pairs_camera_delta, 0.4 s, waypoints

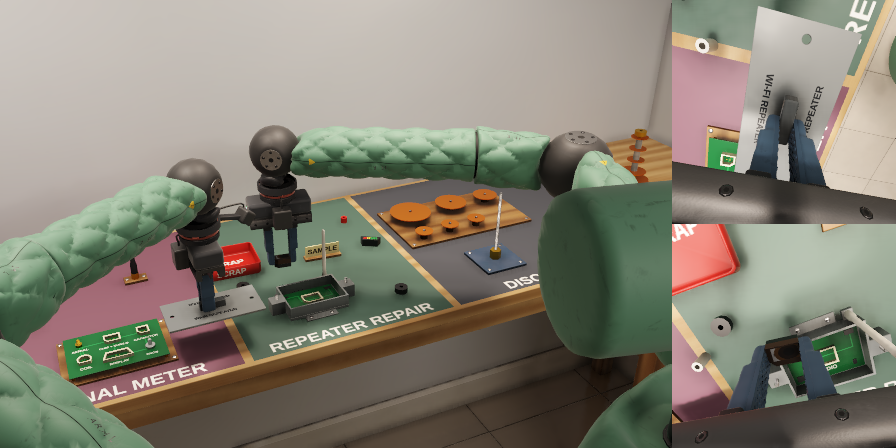R -100 59 1390, 2 88 47, 97 -14 21, 29. L -214 127 1249, 2 88 47, 39 43 -81, 11. Camera 1560, -2 -88 -47

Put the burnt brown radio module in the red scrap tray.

R: position x=-102 y=-31 z=+73 rotation rx=+0.6 ry=+11.3 rz=+6.2 grip=-29 | L: position x=+1 y=-1 z=-1 rotation rx=+0.1 ry=+0.1 rz=+0.0 grip=-11
